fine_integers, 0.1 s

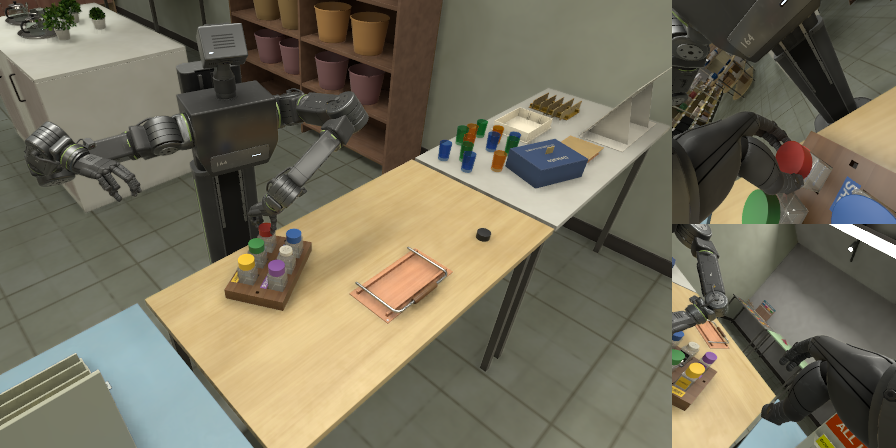R 400 -364 353, 38 32 -87, 67 55 50, 55, tips 12 6 104, 20 73 105, 5 73 105, -8 34 55, -18 33 50. L 372 -27 109, 0 0 -100, 91 41 0, 38, tips 12 -13 105, 20 -64 106, 5 -63 105, -8 -36 47, -18 -35 43. Base. Camera 1409 -392 970, -68 40 -61, 49 87 2
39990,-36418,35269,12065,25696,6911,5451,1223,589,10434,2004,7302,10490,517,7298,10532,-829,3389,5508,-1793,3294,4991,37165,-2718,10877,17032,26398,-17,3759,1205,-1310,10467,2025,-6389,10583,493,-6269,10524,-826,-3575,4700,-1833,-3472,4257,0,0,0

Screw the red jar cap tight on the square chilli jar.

40008,-36412,35266,12060,25696,6897,5435,1241,608,10436,2002,7318,10490,538,7369,10535,-830,3380,5446,-1786,3300,4969,37170,-2713,10834,17033,26402,-14,4034,1199,-1158,10474,2012,-6621,10579,490,-6392,10527,-836,-3551,4720,-1779,-3396,4305,5,1,0
